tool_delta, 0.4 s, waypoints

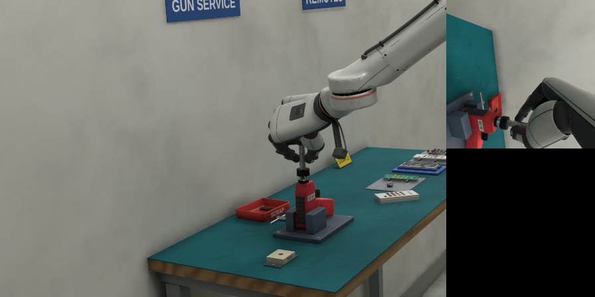R 152 338 1544, 20 64 74, -95 -7 32, 0, tips 22 51 177, 23 81 178, 9 64 89, -14 61 80, -31 59 72. Base. Camera 1305, -1 20 98, 100 7 0

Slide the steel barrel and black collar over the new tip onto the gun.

R502500501499500499500t499503499i500497499m500500500r499500500l501500501 B500500500
